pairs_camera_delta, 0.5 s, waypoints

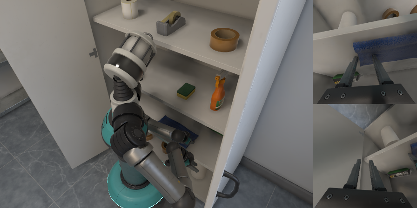R 206 333 1173, 56 55 62, -10 -70 71, 25. L 209 227 1408, 40 24 88, -74 -49 47, 45. Camera 1170, -4 -72 -70

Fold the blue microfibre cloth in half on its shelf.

R: position x=+0 y=+0 z=+0 | L: position x=-5 y=+0 z=+6 rotation rx=-0.7 ry=+0.1 rz=+0.4 grip=-29
